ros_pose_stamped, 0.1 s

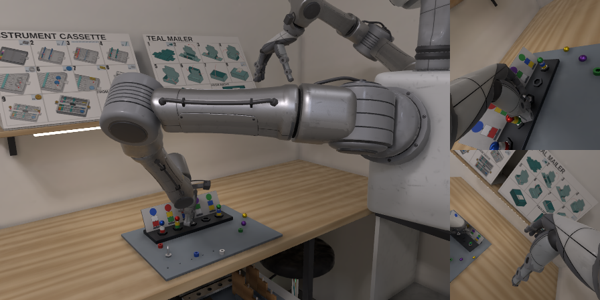R 545 -139 452, 0 0 -100, 100 0 0, 104, tips 9 -10 133, 25 112 135, 7 113 135, -11 113 131. L 645 142 32, 4 -6 -100, -63 77 -7, 10, tips 17 -32 122, 18 -70 123, 7 -47 79, -11 -43 71. Base. Camera -158 824 497, 67 -70 -23, -73 -69 -2
right_pose: {position: {x: 0.5448, y: -0.1390, z: 0.4516}, orientation: {x: -0.707, y: -0.707, z: 0.001, w: 0.001}}
right_gripper: {position: 0.1037}
right_thumb: {thumb_x: 0.0088, thumb_y: -0.0100, thumb_z: 0.1331}
right_index: {index_x: 0.0249, index_y: 0.1123, index_z: 0.1349}
right_middle: {middle_x: 0.0065, middle_y: 0.1127, middle_z: 0.1353}
right_ring: {ring_x: -0.0114, ring_y: 0.1131, ring_z: 0.1313}
left_pose: {position: {x: 0.6448, y: 0.1419, z: 0.0319}, orientation: {x: -0.337, y: 0.941, z: -0.033, w: 0.010}}
left_gripper: {position: 0.0100}
left_thumb: {thumb_x: 0.0167, thumb_y: -0.0320, thumb_z: 0.1217}
left_index: {index_x: 0.0181, index_y: -0.0699, index_z: 0.1235}
left_middle: {middle_x: 0.0069, middle_y: -0.0467, middle_z: 0.0793}
left_ring: {ring_x: -0.0108, ring_y: -0.0434, ring_z: 0.0706}
base: {forward: 0.0000, left: 0.0000, turn_left: 0.000}

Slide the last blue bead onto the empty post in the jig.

right_pose: {position: {x: 0.5449, y: -0.1391, z: 0.4516}, orientation: {x: -0.707, y: -0.707, z: 0.002, w: 0.001}}
right_thumb: {thumb_x: 0.0088, thumb_y: -0.0099, thumb_z: 0.1331}
left_pose: {position: {x: 0.6434, y: 0.1427, z: 0.0444}, orientation: {x: -0.339, y: 0.940, z: -0.033, w: 0.010}}
left_thumb: {thumb_x: 0.0169, thumb_y: -0.0313, thumb_z: 0.1217}
left_index: {index_x: 0.0181, index_y: -0.0700, index_z: 0.1234}
left_middle: {middle_x: 0.0066, middle_y: -0.0465, middle_z: 0.0800}
left_ring: {ring_x: -0.0108, ring_y: -0.0436, ring_z: 0.0703}
base: {forward: -0.0002, left: 0.0000, turn_left: 0.000}
